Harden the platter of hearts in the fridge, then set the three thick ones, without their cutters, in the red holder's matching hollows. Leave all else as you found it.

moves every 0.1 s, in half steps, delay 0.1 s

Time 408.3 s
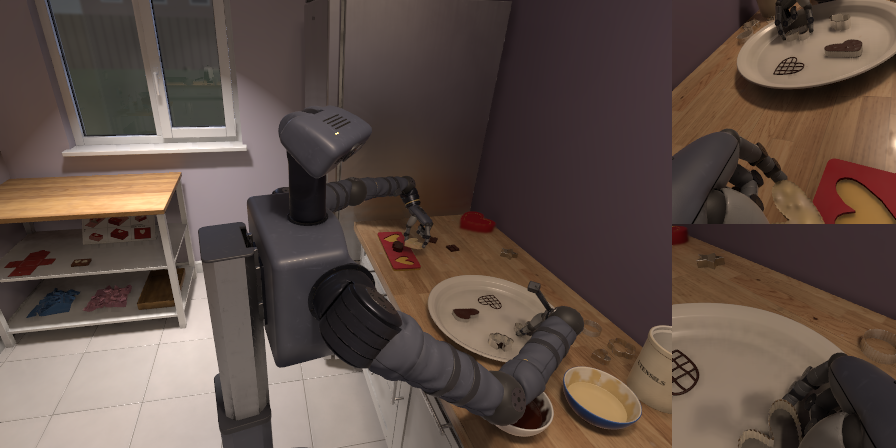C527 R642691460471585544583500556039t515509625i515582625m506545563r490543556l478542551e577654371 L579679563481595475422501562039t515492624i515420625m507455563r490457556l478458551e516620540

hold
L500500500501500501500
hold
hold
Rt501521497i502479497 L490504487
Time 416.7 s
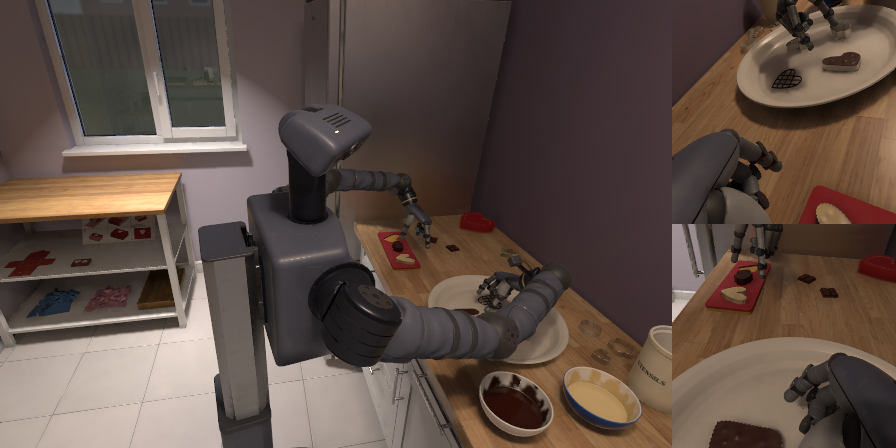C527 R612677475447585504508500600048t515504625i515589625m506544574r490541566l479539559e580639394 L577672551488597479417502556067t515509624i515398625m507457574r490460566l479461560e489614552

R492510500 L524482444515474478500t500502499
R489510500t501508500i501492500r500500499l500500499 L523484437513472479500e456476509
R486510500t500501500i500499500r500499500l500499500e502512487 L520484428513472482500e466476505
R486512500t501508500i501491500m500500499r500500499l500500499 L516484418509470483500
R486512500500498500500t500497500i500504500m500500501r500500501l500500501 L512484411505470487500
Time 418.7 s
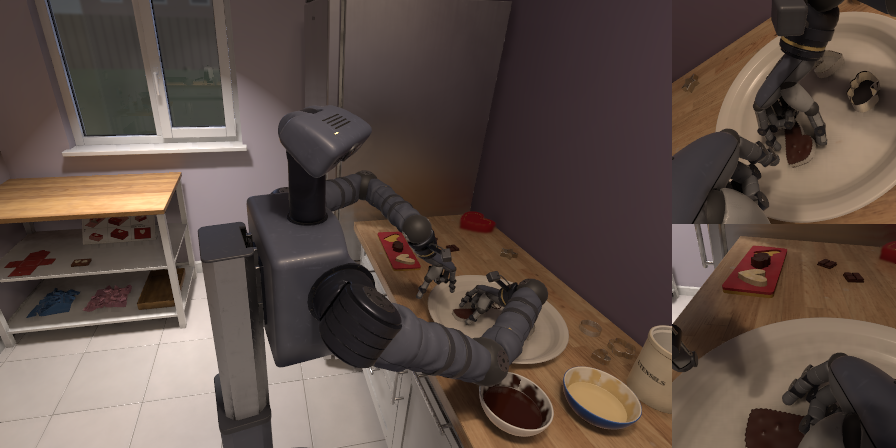C527 R601690475447585504507500600042t515507625i515586626m506544575r490540567l479539560e576650390 L573666463487599491411484456071t515512623i515395624m507457574r490460566l479461560e529614532

R500508500 L521524499
R499504501 L520518509
L510508507500500500500
hold
hold
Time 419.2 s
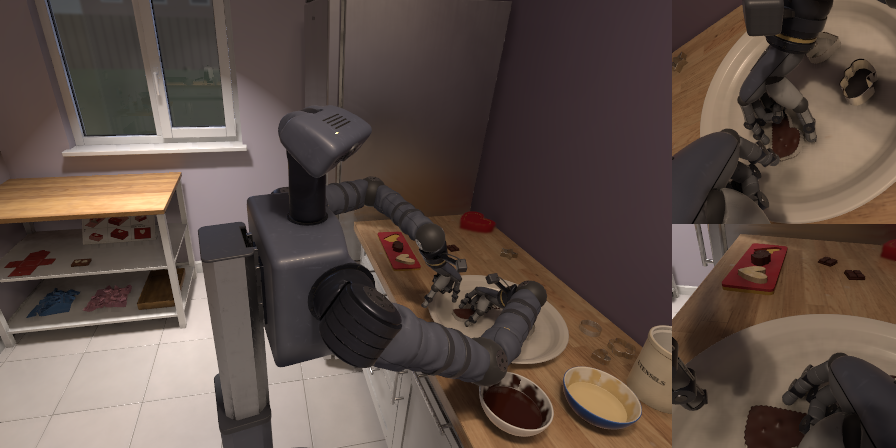C527 R601691475447585504507500600043t515507625i515586626m506544575r490540567l479539560e576650390 L576670463482598490414480453071t515512623i515395624m507457574r490460566l479461560e530616530

hold
L501500501
Rt500505500i500496500
hold
Ri500495500
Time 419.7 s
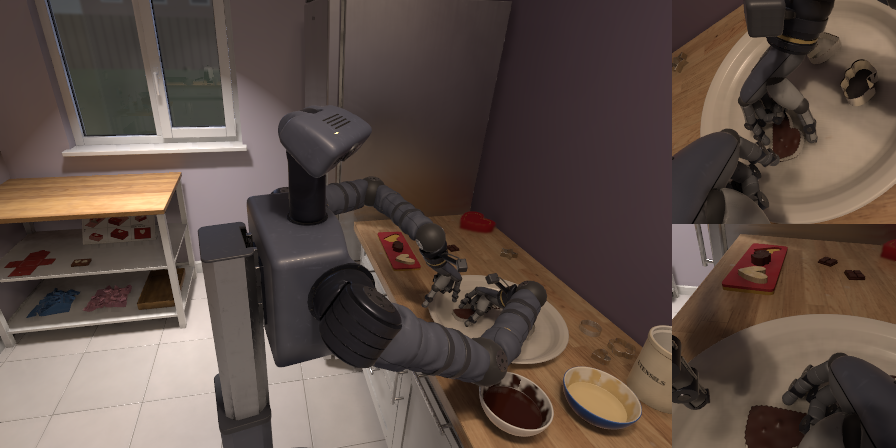C527 R601691475447585504507500600042t515508625i515585626m506544575r490540567l479539560e576650390 L576670463482598490414480453071t515512623i515395624m507457574r490460566l479461560e530616530

Rt500503500i500495500
Rt500503500i500495500
Ri500495500
Rt500503500i500495500
Rt500504500i500495500
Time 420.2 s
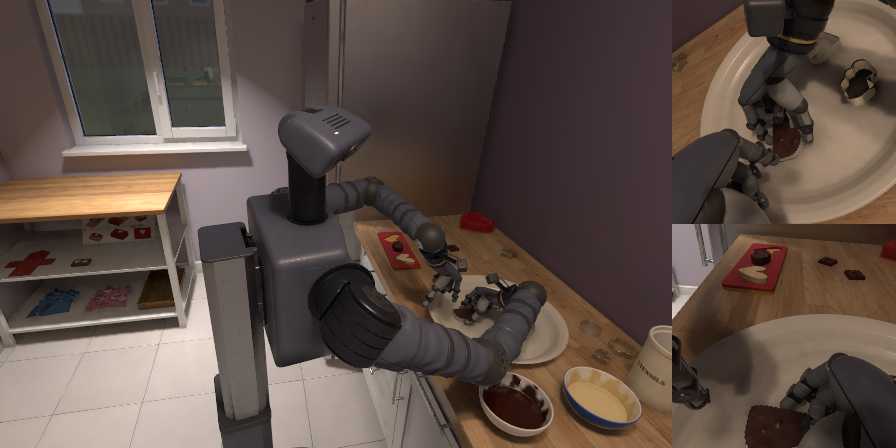C527 R601691475447585504507500600032t516514625i515577626m506544575r490540567l479539560e576650390 L576670463482598490414480453071t515512623i515395624m507457574r490460566l479461560e530616530

Rt500504500i500495500
Rt500506499i501493499r500500499
Rt501523495i503477494m500500497r500500497l500500498
Rt503539488i505462486
Rt504544484i506458481m500500497r500500497l501500497
Rt504545483i506457480m500500497r500500497
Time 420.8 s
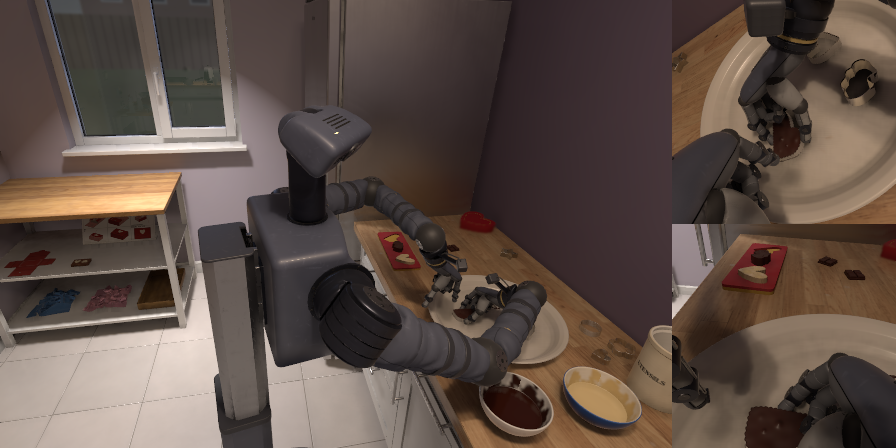C527 R601691475447585504507500600026t516517624i516573625m506544572r490540564l479539558e576650390 L576670463482598490414480453071t515512623i515395624m507457574r490460566l479461560e530616530

Rm500500497l501501497
Rm500500497r500500497
Ri507456480m500500497r500500497l500500498
Rm500500497l500500498 L501502501
Rm500500497r500501497l500500498 L510508504
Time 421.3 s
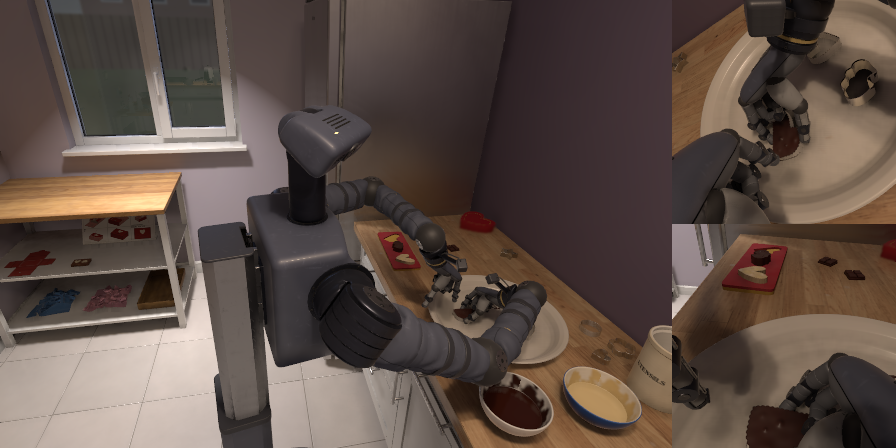C527 R601691475447585504507500600026t516519624i515574625m506544567r491540560l479540554e576650390 L576670463482598490414480453071t515512623i515395624m507457574r490460566l479461560e530616530

L522518512
Rt504543484m500500497l500501498 L535530519
Rm500501498r499501498 L543538525e499510499
L539542523e500510497
L529540516
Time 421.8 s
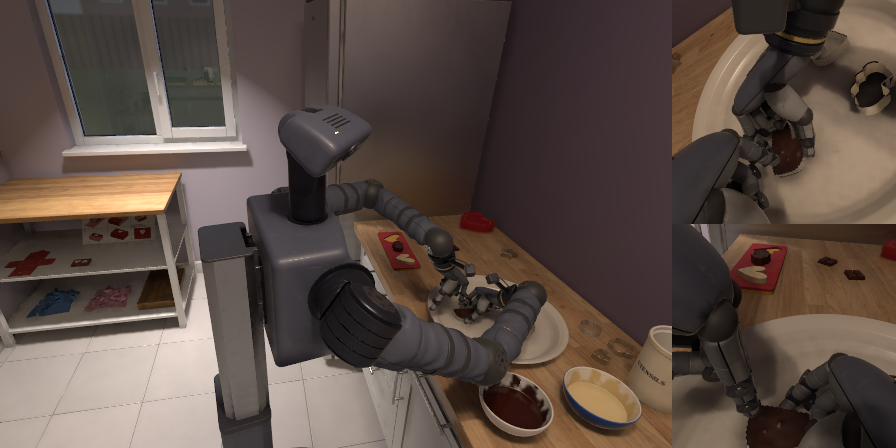C527 R601691475447585504507500600026t515518624i516574625m506544563r490542557l479541552e576650390 L585677468482598490414479453071t515512623i515395624m507457574r490460566l479461560e530618530

L517534509
L507526504
L501518501
L500512500
R500496500 L503510500
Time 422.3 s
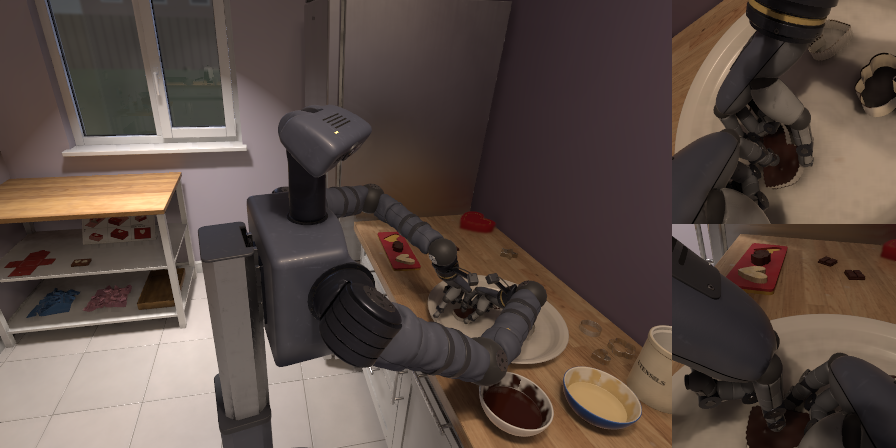C527 R601691475447585504507500600026t515518624i516574625m506545563r490542556l479541551e576650390 L588685469482598490414480453071t515512623i515395624m507457574r490460566l479461560e529622529

R500492500 L503508500
R500490500 L501508501
R500488500 L501510501
R499486501t508542484m500500499r500501499l500501499 L499510501i501498499
R499484501 Li501497499
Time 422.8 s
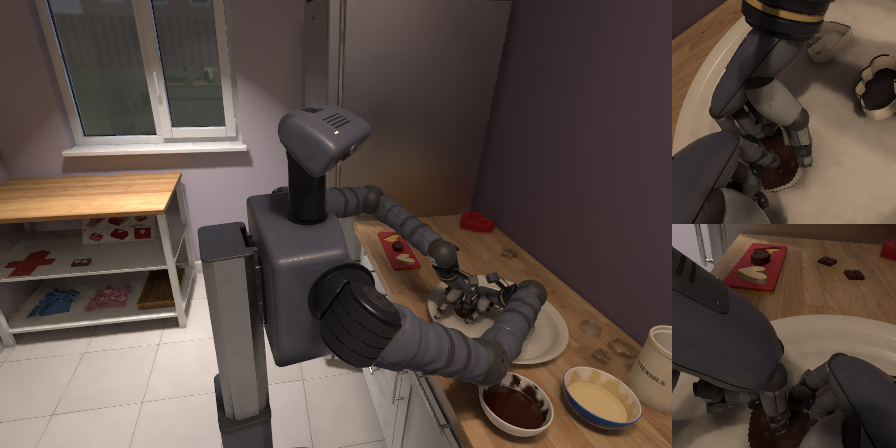C527 R601690475447585503507501600026t512519624i515575625m506545563r490542556l478541551e576650389 L589686469484598490414481453070t515512623i514397625m507457574r490460566l479461560e529622529

R499482501 Li501496499
R501482501 Li501495498
R500494500 Li501495498
R501496501
hold
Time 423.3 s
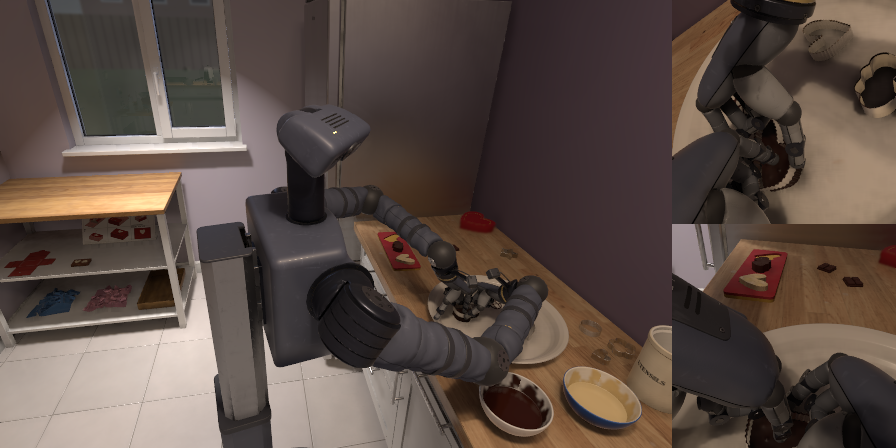C527 R601687475448585504507500600026t517518624i516574625m506545562r490543555l478542551e577649389 L588686469484598491414481453072t515512623i515394623m507457574r490460566l479461560e529623529

hold
Li501499500
hold
hold
Li501501500
Rt503543483
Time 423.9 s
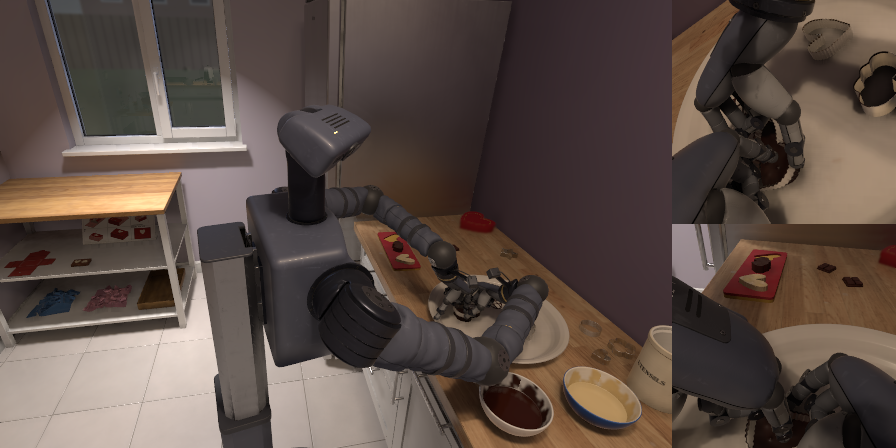C527 R601687475447585504507500600026t517518624i516574625m506545562r490543555l478542551e577649389 L589686469484598491414481453073t515512623i515392623m507457574r490460566l479461560e529623529

Li501502500
R503502500 Li501503501
Li501504501
Li501506502
Li501508503
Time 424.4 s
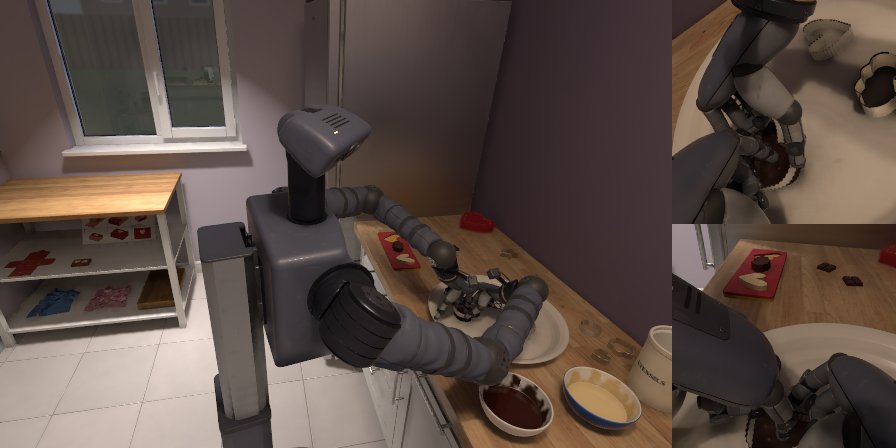C527 R601687475447585504507500600026t517519624i516574625m506545562r490543555l478542551e577649389 L589686470484598491414481453073t515512623i516393622m507457574r490460566l479461560e529623529

Li501510503
L497502500t500495502i500518505
Rt502542484 L496488498i500519505
L492472497i500517504
L487456493i500502501
R499496496 L482452493499500499500t500499500i499491498
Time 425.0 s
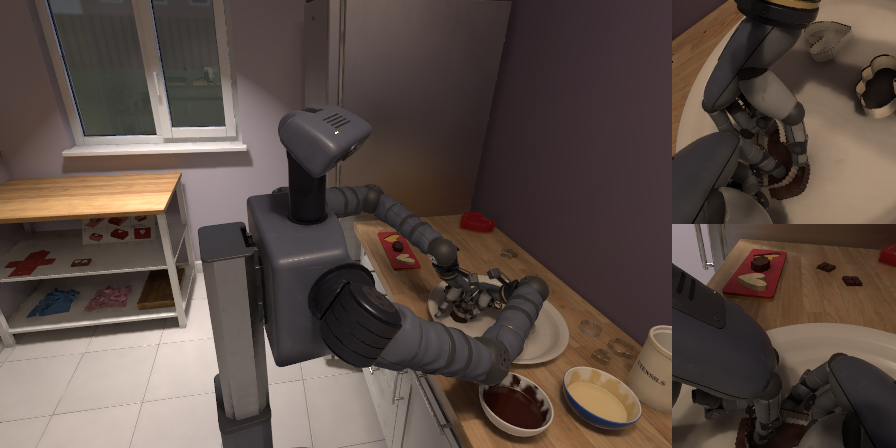C527 R601687475447585504507500600026t516519624i516574625m506545562r490543555l478542551e577649389 L588682469483598490414480453058t515508624i516413628m507457574r490460566l479461560e529620530

R499486487 L479460498493502490500i499488498e481482521
R501474475 L487474512489504483500e461490537
R504460458 L506488530484506477500
R505452442 L523500542481508474500i500498499
R507448429 L530504546478508474500
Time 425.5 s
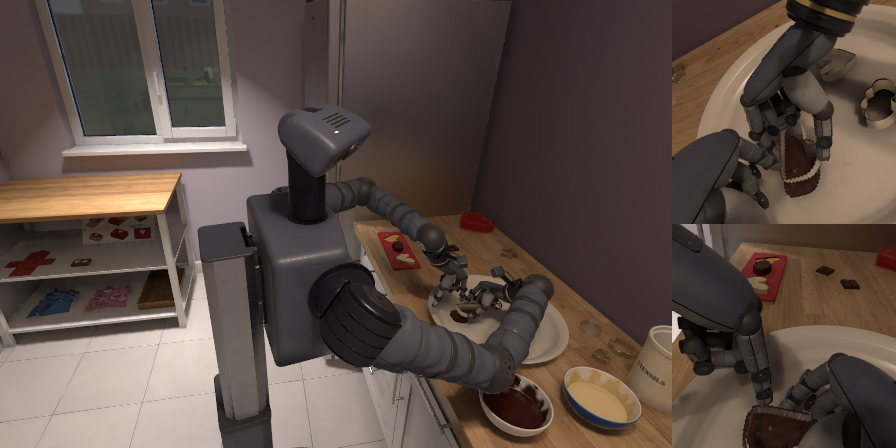C527 R602682470448585504507500600026t516519624i516574625m506545562r490543555l478542551e578650383 L586675471494598483411487457063t515507624i515401626m507457574r490460566l479461560e522618536

R507450424 L530504546476506475500
R507456427 L530504546475506477500
R504464438 L530504546474506481500
R505472456 L529504542475506483500
R503482475 L523504536478504485500
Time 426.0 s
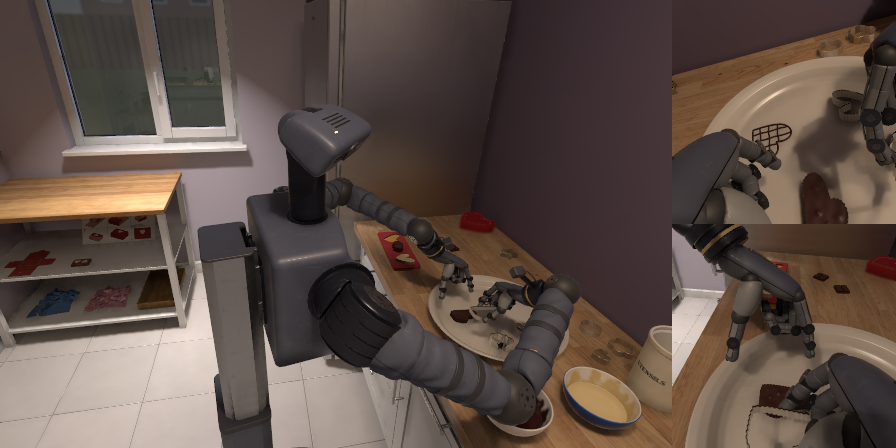C527 R603670451448585504507500600026t516519624i516574625m506545562r490543555l478542551e580650368 L595675482512592462407497464063t515507624i515400625m507457574r490460566l479461560e505623546

R502492487 L516504526483504491500
L511500517489502494500
hold
hold
hold
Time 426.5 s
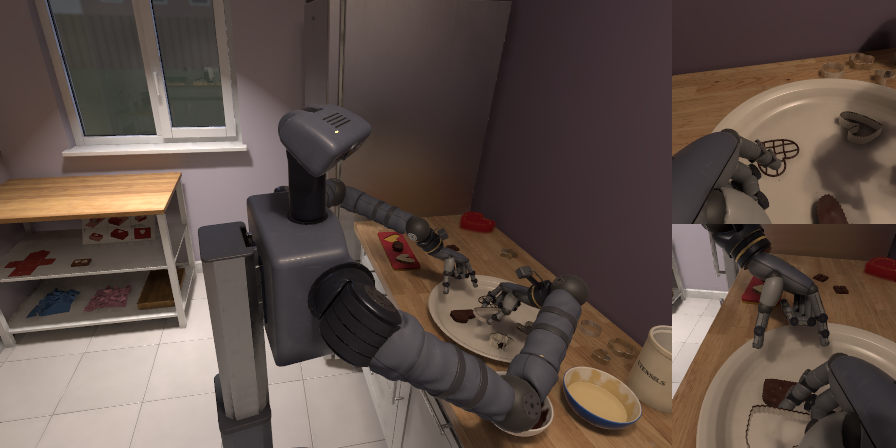C527 R604667448447585504507500600026t516519624i516574625m506545562r490543555l478542551e580650365 L599676488518585450406500467064t515507624i515400625m507457574r490460566l479461560e500624548

hold
hold
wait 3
L502510490
L502520476500498500500e514512492
L502534462500496500500e522524485
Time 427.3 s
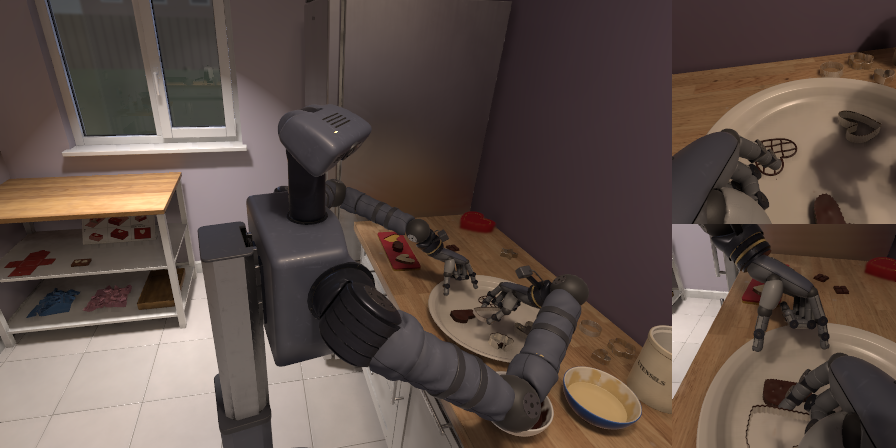C527 R604667448447585504507500600026t516519624i516574625m506545562r490543555l478542551e580650365 L599678486518585450406500466064t515507624i515400625m507457574r490460566l479461560e501626547

R500498500 L504542452500494500500e524536479
L502546456
L502542468500496500500
L500534483
L500526494
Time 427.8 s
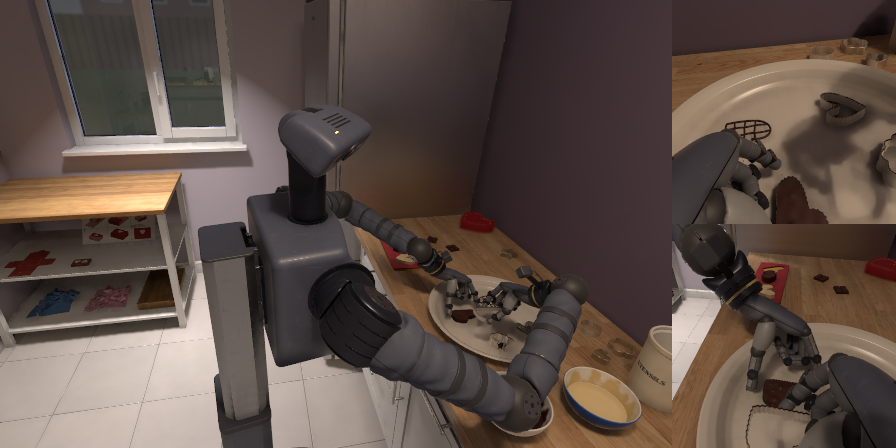C527 R604667448447585504507500600026t516519624i516574625m506545562r490543555l478542551e580650365 L600689476520585450407500463064t515507624i515400625m507457574r490460566l479461560e506634542

L500516500
hold
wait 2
Lt500495500i500506500
hold
Lt500495500i500506500
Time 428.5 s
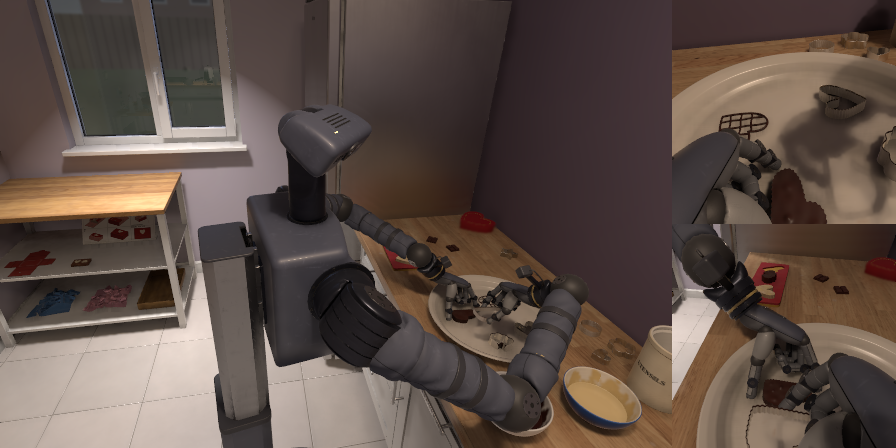C527 R604667448447585504507500600026t516519624i516574625m506545562r490543555l478542551e580650365 L600691476520585450407500463062t515506624i515402625m507457574r490460566l479461560e506636541

Lt500496500i500506500
Lt500495500i500506500
Li500506500
Lt500496500i500506500
Lt500498500i500503500
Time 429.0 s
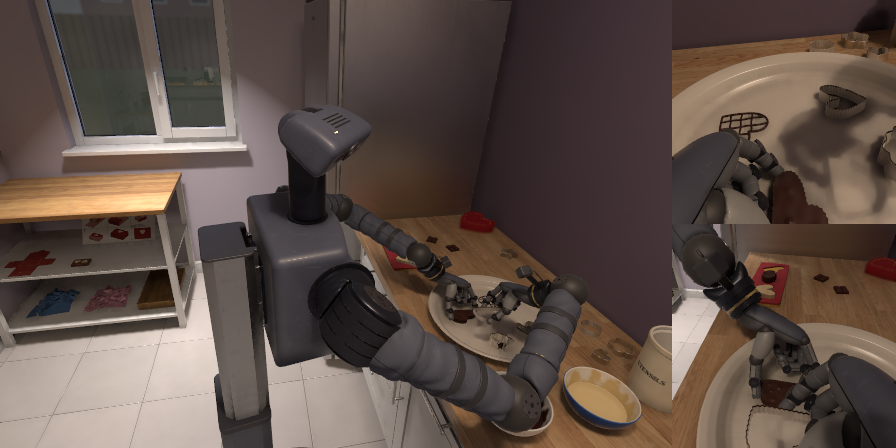C527 R604667448447585504507500600026t516519624i516574625m506545562r490543555l478542551e580650365 L600691476520585451407500463049t515498624i515412625m507457574r490460566l479461560e506636541

Lt500494501i500507501m500500499r500500499l500499499
Lt501489500i501511500m500500497r500500497l501500497
Lt501487500i501512500
Lm500500497r500500497l501500497
Lm500500497r500500497l501500497
Lm500500497
Li501512500m500500497r500500497l500500498
